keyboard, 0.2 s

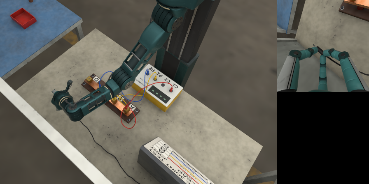R -365 1052 487, -35 86 37, 62 51 -60, 14, tips 0 -25 152, 8 5 149, -10 6 150. Base. Camera 1228, 3 89 46, 100 -4 0

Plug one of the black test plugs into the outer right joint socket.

> a16 r4 w41 k1 e1 l1 x14
